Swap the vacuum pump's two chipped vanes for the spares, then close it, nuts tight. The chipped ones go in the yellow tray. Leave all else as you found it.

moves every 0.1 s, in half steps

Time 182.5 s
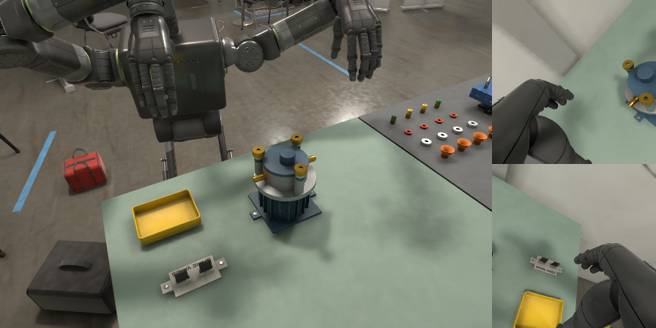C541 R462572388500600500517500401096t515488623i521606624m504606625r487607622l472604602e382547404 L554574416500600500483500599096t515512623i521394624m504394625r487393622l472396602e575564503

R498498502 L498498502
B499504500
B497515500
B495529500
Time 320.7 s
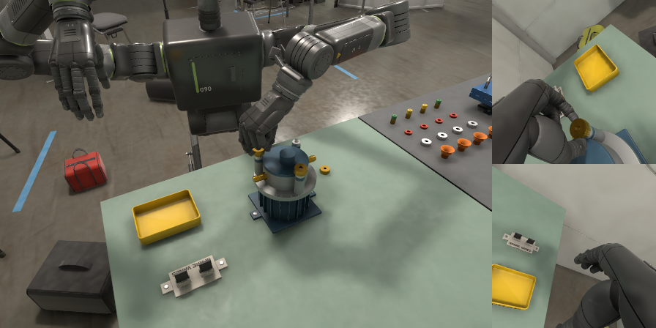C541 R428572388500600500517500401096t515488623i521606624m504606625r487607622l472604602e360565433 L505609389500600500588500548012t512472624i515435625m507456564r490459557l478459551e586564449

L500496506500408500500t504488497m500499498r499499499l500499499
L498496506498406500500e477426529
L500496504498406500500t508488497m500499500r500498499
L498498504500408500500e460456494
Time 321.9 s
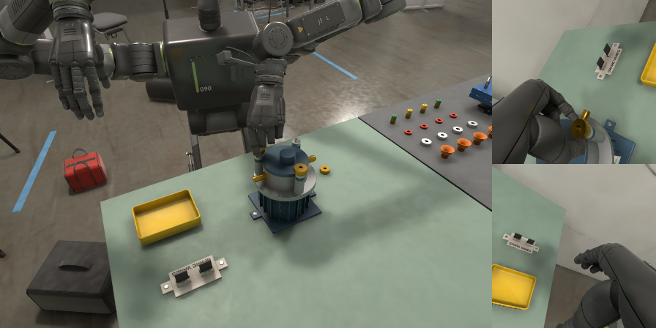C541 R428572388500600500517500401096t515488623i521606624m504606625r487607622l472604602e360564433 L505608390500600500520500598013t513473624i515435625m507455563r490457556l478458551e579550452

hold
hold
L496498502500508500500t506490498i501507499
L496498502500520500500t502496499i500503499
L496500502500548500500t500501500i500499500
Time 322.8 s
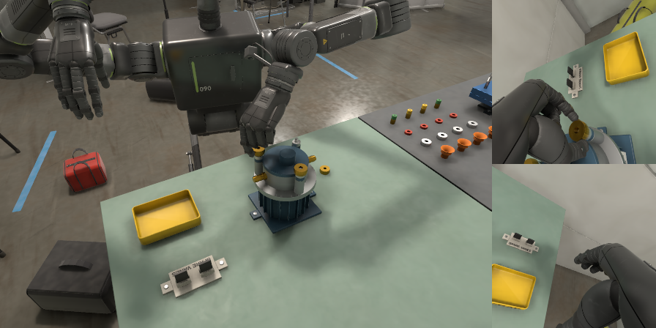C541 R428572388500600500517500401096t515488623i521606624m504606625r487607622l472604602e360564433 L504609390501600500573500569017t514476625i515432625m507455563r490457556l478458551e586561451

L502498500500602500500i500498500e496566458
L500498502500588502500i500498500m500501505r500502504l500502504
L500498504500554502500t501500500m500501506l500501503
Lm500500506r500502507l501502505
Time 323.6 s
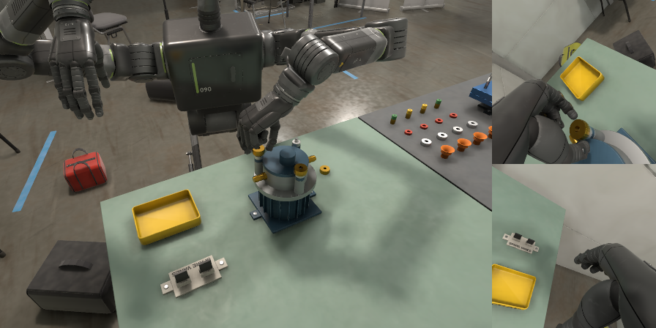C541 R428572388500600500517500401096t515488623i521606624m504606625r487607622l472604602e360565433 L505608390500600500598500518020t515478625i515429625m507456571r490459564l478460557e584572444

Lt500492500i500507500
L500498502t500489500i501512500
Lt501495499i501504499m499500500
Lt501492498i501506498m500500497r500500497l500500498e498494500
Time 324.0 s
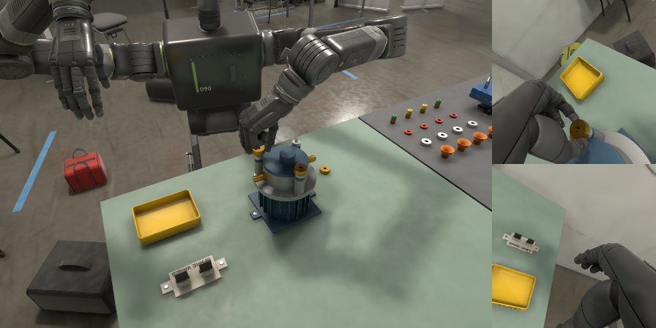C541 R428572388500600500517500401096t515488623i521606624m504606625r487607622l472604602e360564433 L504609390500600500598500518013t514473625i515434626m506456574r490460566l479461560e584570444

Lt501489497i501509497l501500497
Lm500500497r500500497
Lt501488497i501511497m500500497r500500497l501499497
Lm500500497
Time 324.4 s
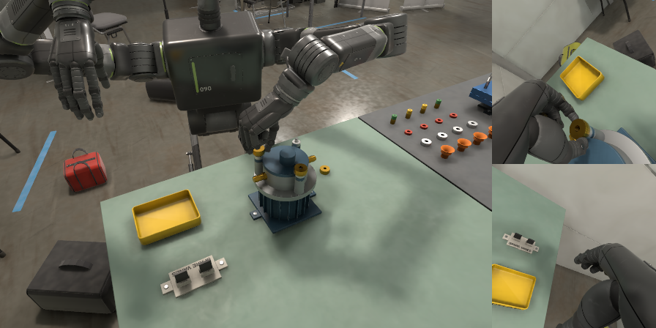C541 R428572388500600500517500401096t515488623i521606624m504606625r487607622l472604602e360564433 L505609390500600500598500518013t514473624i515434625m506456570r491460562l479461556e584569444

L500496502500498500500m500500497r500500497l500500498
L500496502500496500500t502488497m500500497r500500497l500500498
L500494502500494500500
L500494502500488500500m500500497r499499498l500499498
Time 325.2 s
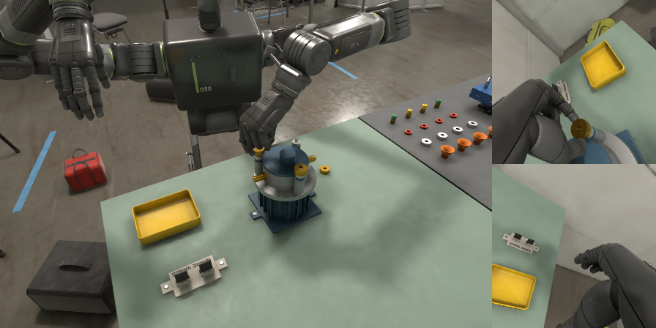C541 R428572388500600500517500401096t515488623i521606624m504606625r487607622l472604602e360564433 L505608389500600500587500550012t512472624i515435625m507456563r490459557l479459552e586561451

L498494504500404500500t507488497i501509498m500499499r499498499l500499500
L498496502498410500500e459426518
L498498504500416500500e464464493
L496498504500424500500t510488497e482524459
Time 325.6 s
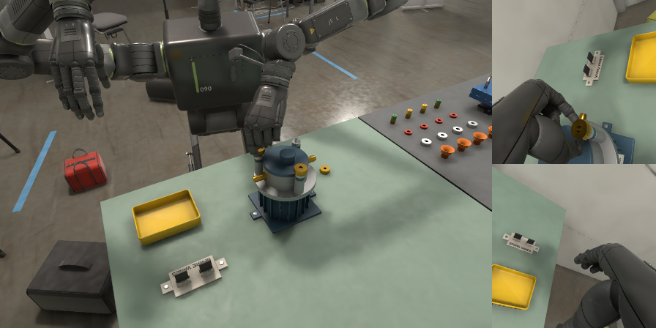C541 R428572388500600500517500401096t515488623i521606624m504606625r487607622l472604602e360564433 L505608390500600500535500594011t509471624i515435625m507455562r490457556l478458551e580548454

L496496504498448500500e496544456
Lt513489498
hold
hold
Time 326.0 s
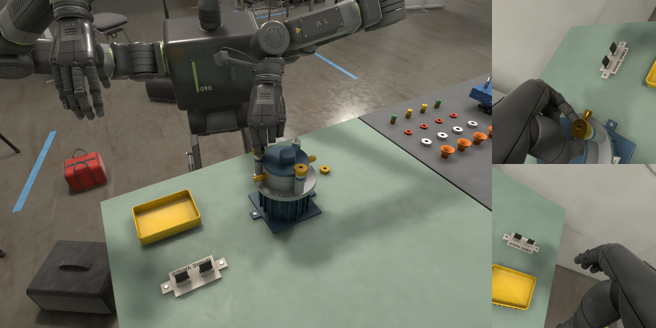C541 R428572388500600500517500401096t515488623i521606624m504606625r487607622l472604602e360564433 L505608390500600500513500599012t512472624i515435625m507455562r490457556l478458551e580554449

hold
L496500502500508500500t504494499i500505499
L496502502500520500500t499500500i500501500
L496502502502550500500t500501500i500499500e528536503
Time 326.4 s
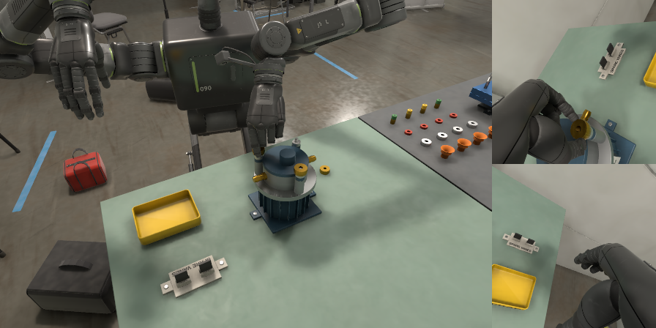C541 R428572388500600500517500401096t515488623i521606624m504606625r487607622l472604602e360564433 L505608390500600499518501598014t512473624i515434625m507455562r490457556l478458551e581554450

L496502502502580500500t500501500i500498500
L502502500500596500500t501502500i500498500
L504498500498598502500t500502500i500497500e524564491
L502498500500598502500t500503500
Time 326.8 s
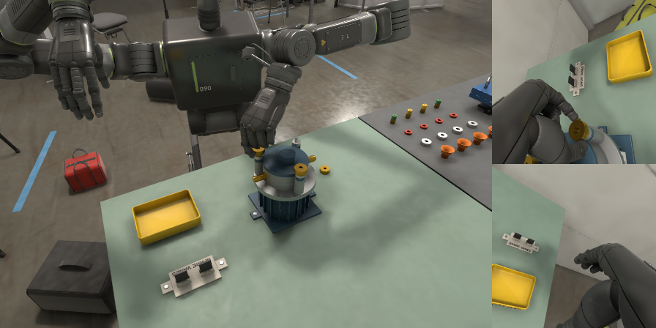C541 R428572388500600500517500401096t515488623i521606624m504606625r487607622l472604602e360564433 L504609390501600500564499577018t512476624i515432625m507455562r490457556l478458551e587565449

L502498502500602500500
L500496502500598500500t501501500i500499500m500501505r500502503l500500502
L500498504498564502500t502500500i500499500m500501506r500502506l501502505
Lt502500500i500499500m500500506r500501504l500501503
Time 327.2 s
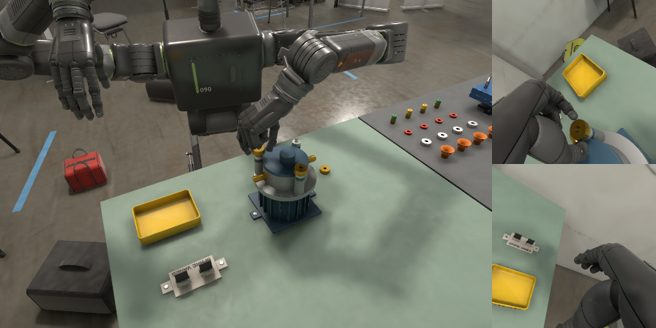C541 R428572388500600500517500401096t515488623i521606624m504606625r487607622l472604602e360565433 L504609390500600500598500520020t513478624i515430625m507456566r490459559l478459554e585574443

Lt502500500m500500506r500500502l501502505
Lm500501505r500500502
Lt501499500i500501500m499501505r500501505l501501503
L502498500t500493500i500507500l500500502
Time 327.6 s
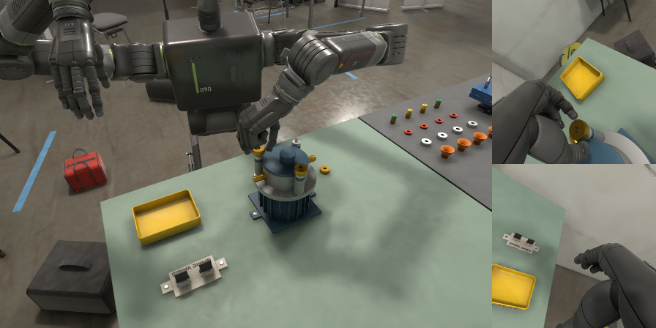C541 R428572388500600500517500401096t515488623i521606624m504606625r487607622l472604602e360565433 L504609390500600500598500518020t515478625i515429625m506457573r490460563l479461558e585574443

Lt501488500i501512500e496490500
Lt501495499i501505499m500499500
Lt501492498i501507498m500500497r500499498l501500498
Lt501489496i501510496r500500497
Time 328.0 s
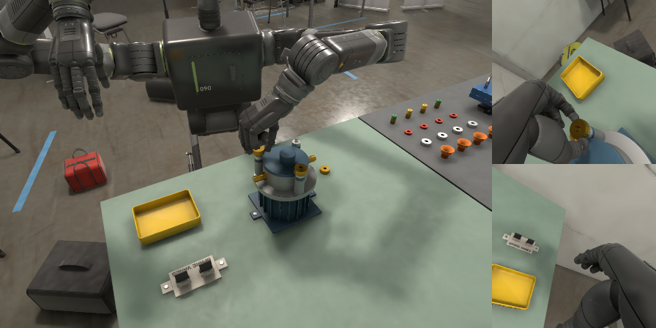C541 R428572388500600500517500401096t515488623i521606624m504606625r487607622l472604602e360564433 L504609390500600500598500518013t515473625i516434626m506456573r490460565l479461559e584573443

L500496502500500500500m500500497r500500497l501500497
Lt501487497i501511497m500500497r500500497
Lm500500497r500500497l501500498
L500496502500498500500m500500497r500500497l500500498
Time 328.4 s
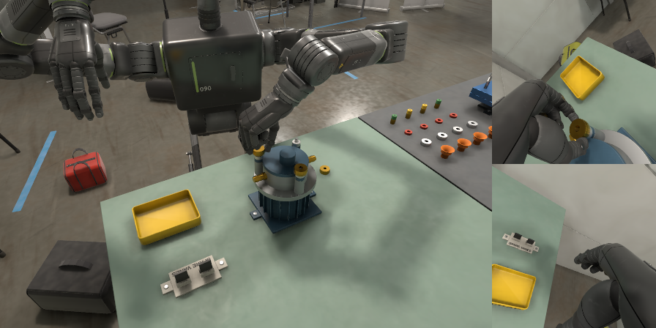C541 R428572388500600500517500401096t515488623i521606624m504606625r487607622l472604602e360564433 L504609390500600500598500518012t515473624i515434625m506457569r490460561l479461556e584573443

L500496502500496500500m500500497r500500497l500500498e500488504
L500496502500494500500e500478508
L500496502500492500500m500500497r500499498l500499498e500476508
L500496502500472500500e503464520
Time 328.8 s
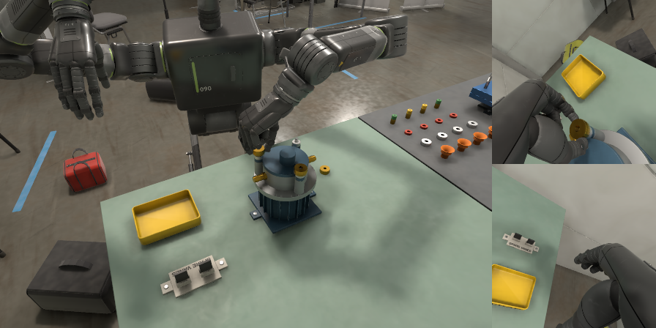C541 R428572388500600500517500401096t515488623i521606624m504606625r487607622l472604602e360564433 L504609390500600500598500521012t514473624i515435625m506457566r490460559l479460553e584570445

L502498502500440500500
L502496504500416500500t503488497m500499498r500499498l500499498e510444542
L500496504498406500500
L498496504498406500500t506488497r500499499e479428529
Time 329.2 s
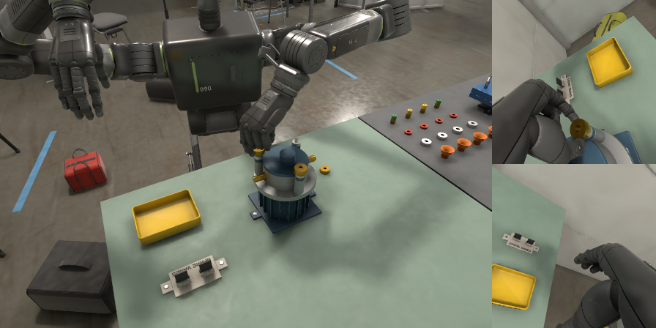C541 R428572388500600500517500401096t515488623i521606624m504606625r487607622l472604602e360564433 L505609389500600500576500564012t510472624i515435625m506456563r490459556l478459551e586559452

L498496504500406500500t509488497m500499499r499498499
L496498506500404500500e458448498
L496498504500420500500e471486479
L496498504498454500500
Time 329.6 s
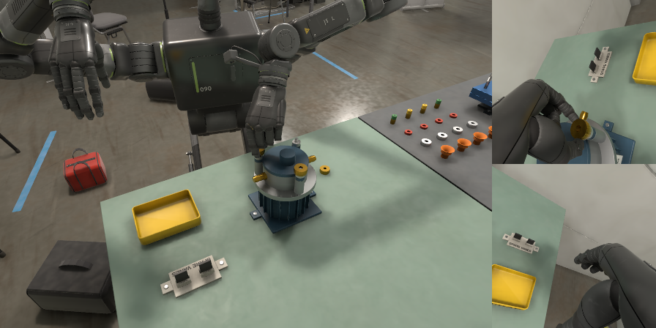C541 R428572388500600500517500401096t515488623i521606624m504606625r487607622l472604602e360564433 L505609389500600500526500597011t508471623i515435625m506455562r490457556l478459551e580549453

Lt512488498
hold
hold
L498498502
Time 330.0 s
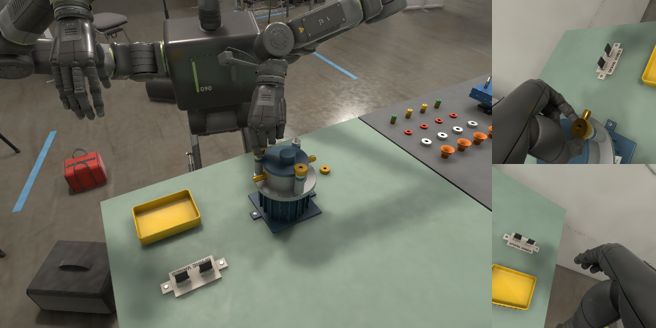C541 R429572388500600500517500401096t515488623i521606624m504606625r487607622l472604602e360564433 L506609389500600500519500598011t509471624i515436625m506455562r490457556l478459551e579550452

hold
hold
hold
L500498502
hold
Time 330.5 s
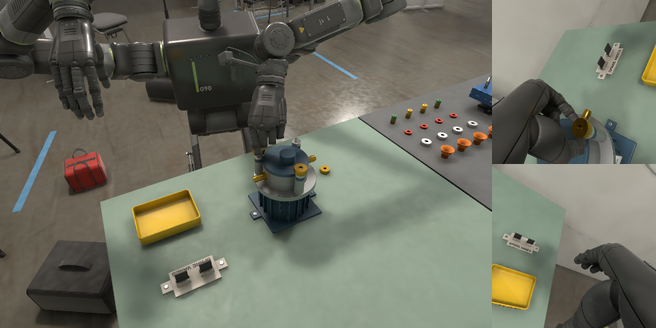C541 R428572388500600500517500401096t515488623i521606624m504606625r487607622l472604602e360564433 L506609389500600500520500598012t513472624i515436625m506455562r490457556l478459551e580550452

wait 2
L496498502t508489497i501508498
L494498502500508500500t504495499i501504499
L490498504500520500500t499500500i500499500
L490498504500548500500t500501500
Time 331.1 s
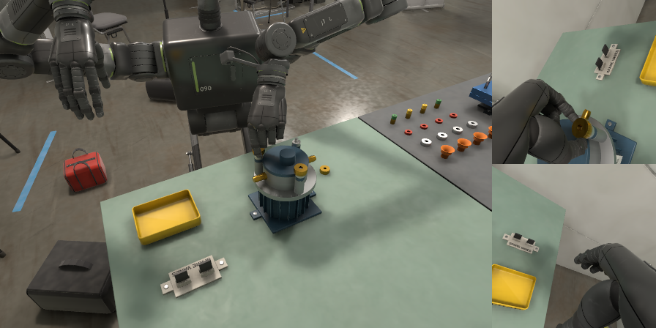C541 R428572388500600500517500401096t515488623i521606624m504606625r487607622l472604602e360564433 L506609389500600500523500597013t513473624i515435625m506455562r490457556l478459551e580551453

L494498504500576500500t501501500i500499500e532552495
L500498502500592500500t501501500i500499500
L504500500500594500500t501502500i500497500e525572479
L502498500500596500500t501504500i500495500m500501505r500501502l500501501
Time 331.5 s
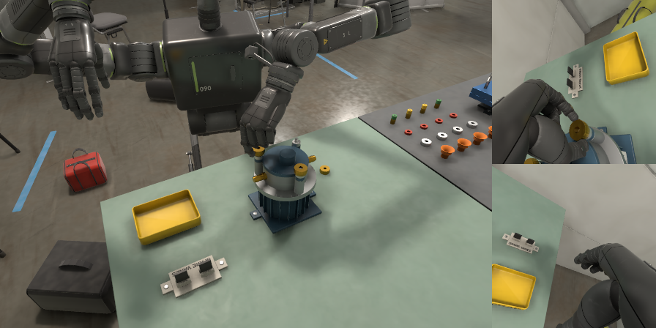C541 R428572388500600500517500401096t515488623i521606624m504606625r487607622l472604602e360564433 L504608390501600500572500569017t513476625i515432625m506455562r490457556l478459551e586561451

L502500500500602500500i500497500m500501506r500502506l501502505
L500498502500590502500t501501500m500500506r500501505l501501504
L500498502500554502500m500500506r500501503
Lm500501505r501502504l500500502
